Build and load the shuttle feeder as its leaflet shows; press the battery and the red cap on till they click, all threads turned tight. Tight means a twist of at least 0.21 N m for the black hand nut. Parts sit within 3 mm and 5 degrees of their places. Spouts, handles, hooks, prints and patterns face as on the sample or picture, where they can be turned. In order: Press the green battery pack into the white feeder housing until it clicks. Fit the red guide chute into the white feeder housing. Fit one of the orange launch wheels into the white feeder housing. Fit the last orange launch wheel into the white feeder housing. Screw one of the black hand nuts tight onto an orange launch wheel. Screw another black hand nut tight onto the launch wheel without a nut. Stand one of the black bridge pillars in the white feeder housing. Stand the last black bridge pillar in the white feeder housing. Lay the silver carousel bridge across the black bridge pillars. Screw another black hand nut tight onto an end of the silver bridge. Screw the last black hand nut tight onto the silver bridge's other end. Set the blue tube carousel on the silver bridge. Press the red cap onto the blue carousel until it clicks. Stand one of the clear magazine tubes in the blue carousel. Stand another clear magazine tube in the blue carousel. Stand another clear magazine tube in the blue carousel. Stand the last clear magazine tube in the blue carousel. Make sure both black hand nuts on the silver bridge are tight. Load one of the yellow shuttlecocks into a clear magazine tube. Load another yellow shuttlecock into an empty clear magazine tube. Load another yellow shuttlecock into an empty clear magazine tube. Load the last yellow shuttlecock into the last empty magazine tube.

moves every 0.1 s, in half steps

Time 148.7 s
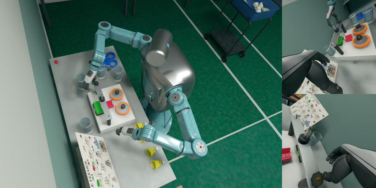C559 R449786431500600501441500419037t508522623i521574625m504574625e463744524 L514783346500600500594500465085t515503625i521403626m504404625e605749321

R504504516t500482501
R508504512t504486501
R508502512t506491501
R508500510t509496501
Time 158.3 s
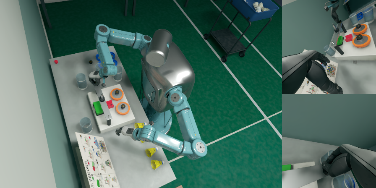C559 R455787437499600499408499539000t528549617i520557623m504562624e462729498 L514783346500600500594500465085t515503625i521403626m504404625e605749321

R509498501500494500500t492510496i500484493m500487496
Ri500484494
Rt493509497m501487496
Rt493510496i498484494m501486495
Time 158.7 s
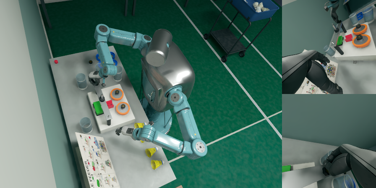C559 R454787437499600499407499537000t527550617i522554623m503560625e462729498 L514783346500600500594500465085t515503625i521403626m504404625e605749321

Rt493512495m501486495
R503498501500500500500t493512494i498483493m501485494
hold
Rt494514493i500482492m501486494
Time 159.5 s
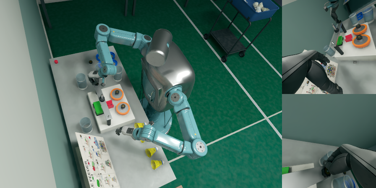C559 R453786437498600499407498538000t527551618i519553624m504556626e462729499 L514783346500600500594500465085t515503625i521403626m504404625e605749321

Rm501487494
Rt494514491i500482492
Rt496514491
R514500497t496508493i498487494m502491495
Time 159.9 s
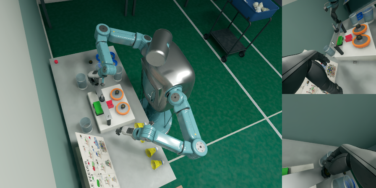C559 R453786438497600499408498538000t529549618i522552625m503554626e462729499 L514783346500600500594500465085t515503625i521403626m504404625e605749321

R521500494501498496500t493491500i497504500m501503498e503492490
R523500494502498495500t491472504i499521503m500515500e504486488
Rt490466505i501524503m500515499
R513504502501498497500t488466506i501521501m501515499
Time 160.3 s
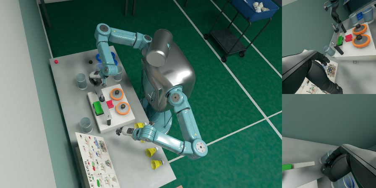C559 R456786437499600500407499537031t521526621i519573627m503570626e463727497 L515783346500600500594500465085t515503625i521403626m504404625e605749321

Rt488475503i501509499m501511498
Rt496494501i501501499m501504499
Rt500503501i501498500m500499501
Rt502507501i501498500m500497501
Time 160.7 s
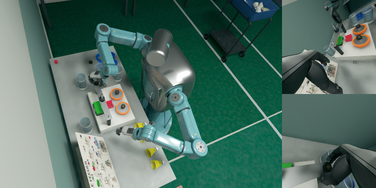C559 R456786437500600500407500537048t514513623i520577626m504576625e463727497 L514783346500600500594500465085t515503625i521403626m504404625e605749321

hold
hold
Ri500499499
Rt500501501
R500498500e504486499
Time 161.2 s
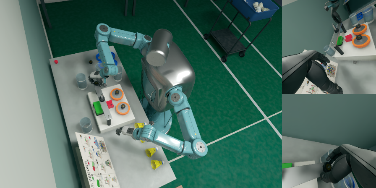C559 R456786437500600500407500537042t515518624i521575626m504574625e463727497 L514783346500600500594500465085t515503625i521403626m504404625e605749321

Rt500501500e506480498
R500500500
Re504488499
hold
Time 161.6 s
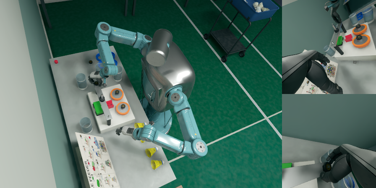C559 R456786437500600500407500537040t516519624i521575625m504574625e464724497 L514783346500600500594500465085t515503625i521403626m504404625e605749321

Re504484501
hold
hold
hold
R501502497500498500500
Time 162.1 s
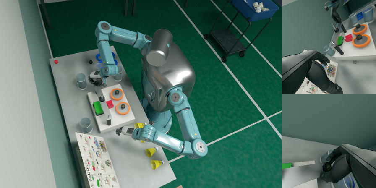C559 R456786437500600500407500537040t515519624i521575625m504574625e464722497 L514783346500600500594500465085t515503625i521403626m504404625e605749321

R501500491502486499500
R503500486502472499500
R506500492500466500500
R506500500500464500500
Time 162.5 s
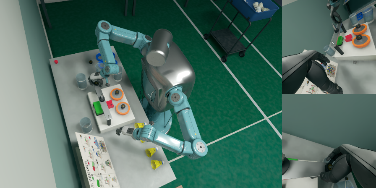C559 R457787435500600501402500517041t515519624i521575625m504574625e464722498 L514783346500600500594500465085t515503625i521403626m504404625e605749321

R503498503500464500500
R501500504500464500500
R502500506500466500500
R502500506500466500500
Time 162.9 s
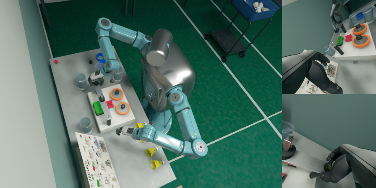C559 R458786436500600501400500491040t515519624i521575625m504574625e464723506 L514783346500600500594500465085t515503625i521403626m504404625e605749321

R502500506499466498500e503500539
R501500504499464498500
R501500504500464500500
R500500506500466500500
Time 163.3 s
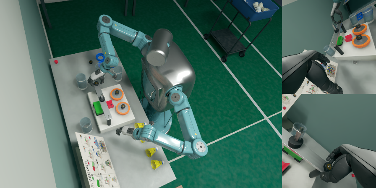C559 R458787437500600501407500465040t515519624i521575625m504574625e464724515 L514783346500600500594500465085t515503625i521403626m504404625e605749321

R498500505500466500500
R497500503500464500500
R496500499500464500500
R492500496500468500500
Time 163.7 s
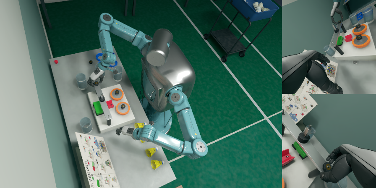C559 R457786437499600501419500441040t515519624i521575625m504574625e465726523 L514783346500600500594500465085t515503625i521403626m504404625e605749321

R495500498500480500500
hold
hold
Rt500502500i500497500m500497500
R498500501t500504500i500495500m500495500
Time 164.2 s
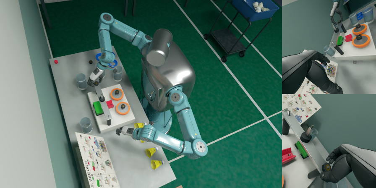C559 R457786437499600501423500437038t516520624i521573625m504573625e466727525 L514783346500600500594500465085t515503625i521403626m504404625e605749321

R499500503i500495500m500495500
Rt500504500i500495500m500495500
Rt499504500i501495500m500495500
Ri501495500m500495500
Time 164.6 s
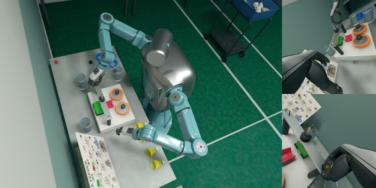C559 R457786438499600501423500437028t515524624i521567625m504566625e466727525 L514783346500600500594500465085t515503625i521403626m504404625e605749321

Rt500499500i500495500m500495500
Ri500495500m500495500
R498500501500502500500i500497500m500500499
R500500500500516500500t500514497i500493498m500497498e498492488
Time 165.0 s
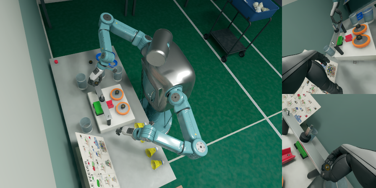C559 R456786437499600501421500438026t516522624i522563626m504564625e466727525 L514783346500600500594500465085t515503625i521403626m504404625e605749321

R501500502500530500500t502527493i499486495m500493497
R500500500500536500500t502530490i499483493m500490496
R498500501500538500500t503523493i499486495m500491497e495486468
R497500503500538500500t505525491i498485494m500490496
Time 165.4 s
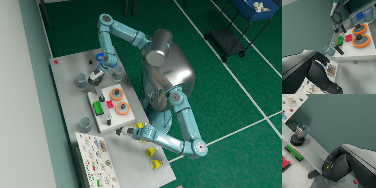C559 R457786437500600501409500458022t512526624i522561625m504565625e465725519 L514783346500600500594500465085t515503625i521403626m504404625e605749321

R497500503500538500500t507528490i498484494m500488496
R497500503500538500500t509532488i498482492m501487495
R498500505500538500500
R498500505502530499500t511532488i498484493m501486494
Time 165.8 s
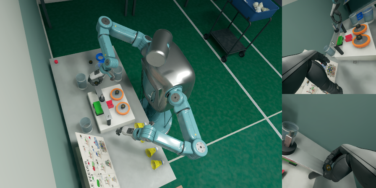C559 R457786437500600500401500483021t509527624i522559624m505566626e464724511 L514783346500600500594500465085t515503625i521403626m504404625e605749321

R498500507502520499500t513532488m500485494
R498500507500516500500
R498500507500516500500t515532488
R499500509502516499500
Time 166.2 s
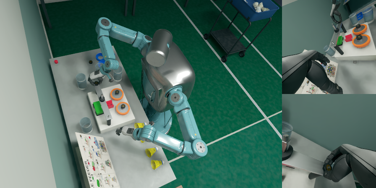C559 R456786437500600500400500496021t508527623i522559624m505566626e464723508 L514783346500600500594500465085t515503625i521403626m504404625e605749321

R499500509502516499500t516532487m499484493
R499500509502516499500e502490489
R499500509502516499500t517532487
R501500502500500500500
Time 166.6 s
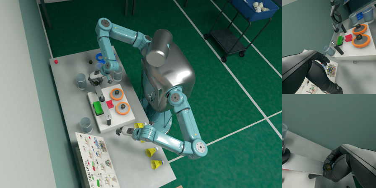C559 R456787437500600501400500504021t510527623i523560624m503566626e464722505 L514783346500600500594500465085t515503625i521403626m504404625e605749321

hold
hold
Rt517532487i497483493
hold
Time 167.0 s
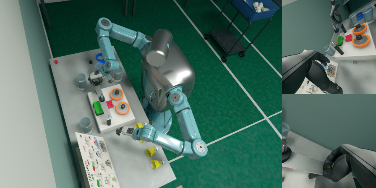C559 R457786437500600500400500500020t515528624i522560624m503566626e464722506 L514783346500600500594500465085t515503625i521403626m504404625e605749321

Rt516529489i498485494m501486494
R502498506t496508498i500494498m501494498
R508494506t489477507i501505501m500503501
R508494506t487476507i501505501m500504501
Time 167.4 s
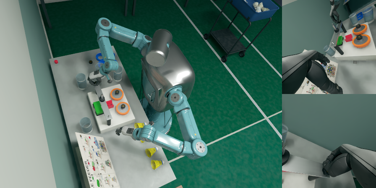C559 R456785436499600500400499502003t526544619i522558624m503566625e464722505 L514783346500600500594500465085t515503625i521403626m504404625e605749321

R506496506t489477507i501505501m500504501
R503490508t489485504i501504501m500503500
R501470504t489490501i500505500m500504500
R498454513500490500500t495490500i499513500m500508499
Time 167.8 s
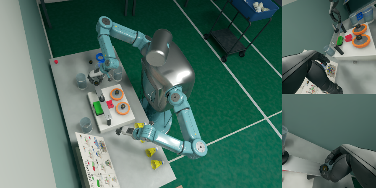C559 R456781437500600500400500501030t512523624i523565625m503571626e464720507 L514783346500600500594500465085t515503625i521403626m504404625e605749321

R494450530500480500500t500493500m501506499
R484470555500470500500
R476498576500464500500t503500500
R473520590500462500500
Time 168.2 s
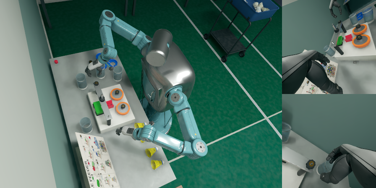C559 R452776450499600500402499478043t514518624i522575625m504576625e467722525 L514783346500600500594500465085t515503625i521403626m504404625e605749321

R473532590499462498500e544550629
R474538588500462500500
R476542587500460500500
R476548587502460499500
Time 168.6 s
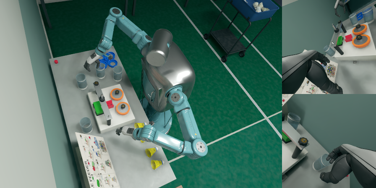C559 R447785469500600500413500451042t515518624i522575625m504576625e479734552 L514783346500600500594500465085t515503625i521403626m504404625e605749321

R475548585500462500500
R475550583500462500500
R475552583500460500500
R476554581502460499500
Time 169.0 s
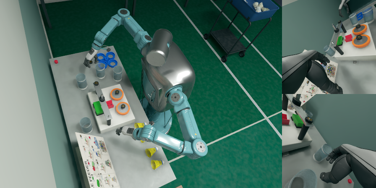C559 R442796488500600499431500428042t515518624i522575625m504576625e494744567 L514783346500600500594500465085t515503625i521403626m504404625e605749321

R476554581503460501500
R478556580501460502500
R477556578500460500500
R476558576500460500500
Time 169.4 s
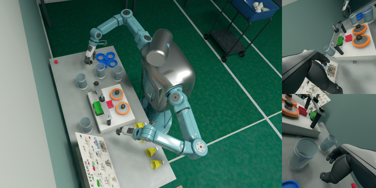C559 R436808505501600499454500411042t515518624i522575625m504576625e501747570 L514783346500600500594500465085t515503625i521403626m504404625e605749321

R476560576503460501500
R480562573503460501500
R479562567500460500500
R482554551501468502500
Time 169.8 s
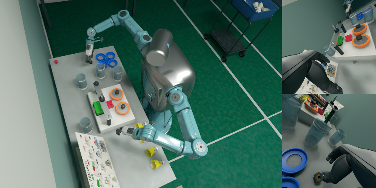C559 R432822520501600500481500402042t515518624i522575625m504576625e496748568 L514783346500600500594500465085t515503625i521403626m504404625e605749321

R489544534501476502500
R495526517501486502500
hold
hold
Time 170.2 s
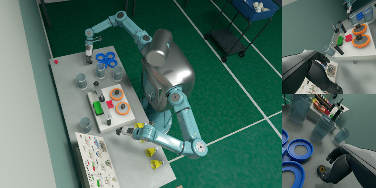C559 R431826523500600500490500401042t515518624i522575625m504576625e492749565 L514783346500600500594500465085t515503625i521403626m504404625e605749321

R501516502502498499500
R501534502t500502500i499498500m500498500
R500538500t500504500i499496500m500496500
R500530500m500496500
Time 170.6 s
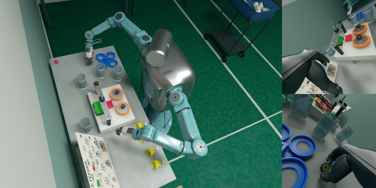C559 R431832523500600500491501400039t515520624i521574625m504574625e490750563 L514783346500600500594500465085t515503625i521403626m504404625e605749321

R501516502t500504500i500497500m500496500
Ri500497500m500496500
Rt500503500i500497500m500496500
Rt500503500i500497500m500496500
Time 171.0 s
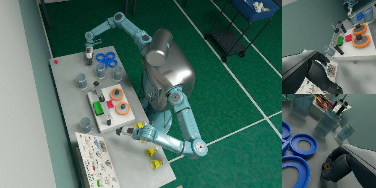C559 R431834523500600501490501400031t515524624i521570625m504569625e489750563 L514783346500600500594500465085t515503625i521403626m504404625e605749321

Ri500497500m500496500
Rt500503500i500497500m500496500
Rt500498500i500497500m500501500
Ri500499500
Rt500505499m500498499
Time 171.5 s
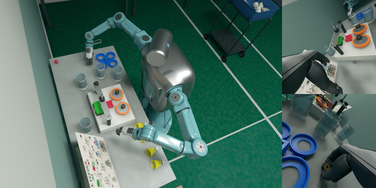C559 R431834523500600501490501400029t515523624i521566625m504567625e489750563 L514783346500600500594500465085t515503625i521403626m504404625e605749321

Rt501510498i500496499m500496499
Rt501508499i500497499
Rt500505499
Rt500506499i500496499
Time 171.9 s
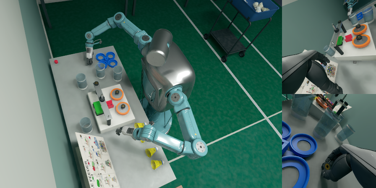C559 R431834523500600501490501400025t515526624i521566625m504566625e489750563 L514783346500600500594500465085t515503625i521403626m504404625e605749321

R499498498t500507499
R500480500
R500456500t501508498i500495499m500496499
R501426496500502500500
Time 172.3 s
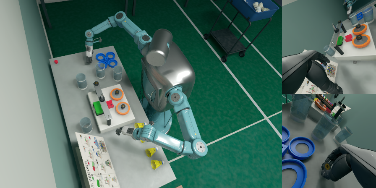C559 R431827523500600501490501400025t515526624i521566625m504565625e491749564 L514783346500600500594500465085t515503625i521403626m504404625e605749321

R503406486500506500500
R512400468500510500500
R518404451500514500500
R523414434499514498500
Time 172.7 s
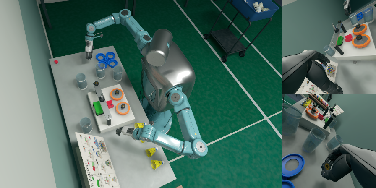C559 R434806515500600501482501402025t515526624i522566625m504565625e498747569 L514783346500600500594500465085t515503625i521403626m504404625e605749321

R527424422499514498500t500510498i499493498
R531430415500514500500t500511498m500496499
R532436412498514501500t500512498i499492498
R533442409497514499500
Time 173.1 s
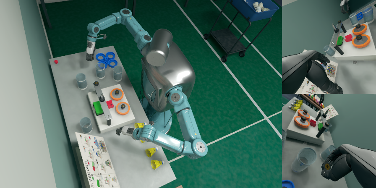C559 R441791497499600501472501404024t515527624i521566625m504565625e498745569 L514783346500600500594500465085t515503625i521403626m504404625e605749321

R532446406499514498500t501512497
R533450403499514498500m501495498
R535452402497516499500e456470467 Le499500498
R537456402497516499500e454460459
